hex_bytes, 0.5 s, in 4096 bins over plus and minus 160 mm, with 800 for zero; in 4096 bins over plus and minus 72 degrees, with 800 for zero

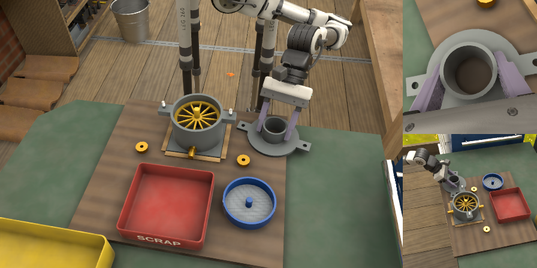R 157 623 525, -29 74 -61, -90 0 43, 58. Camera 665, -2 77 64, 100 3 0

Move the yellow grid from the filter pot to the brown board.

8228017DB8008008004FA
